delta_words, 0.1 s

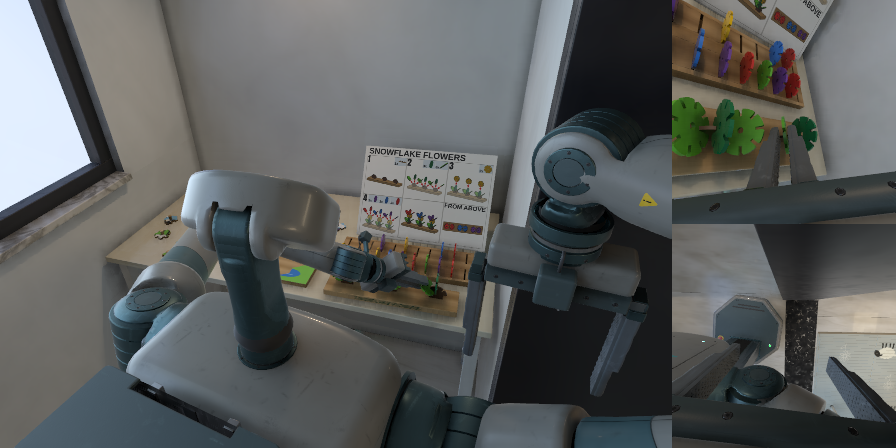R 206 424 346, 0 100 0, 90 0 -44, 128. L 183 769 897, 72 58 38, 67 -71 -21, 12. Base. Camera 845, -3 54 84, 100 5 0

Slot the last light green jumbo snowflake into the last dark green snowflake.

R left 1 tipaway 0 L left 30 up 35 away 8 tipnear 4 ccw 2 B500500500
